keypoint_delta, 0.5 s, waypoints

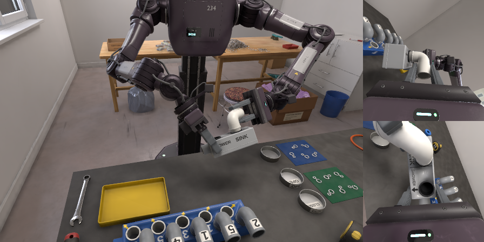R 104 390 464, 61 68 -40, 2 -52 -85, 55. L 170 324 535, -83 1 -55, -34 -80 50, 33. Camera 543, 1 55 84, 100 -2 0

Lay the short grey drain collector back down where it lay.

R507481468467516499509519531 L521463462486573550463521583
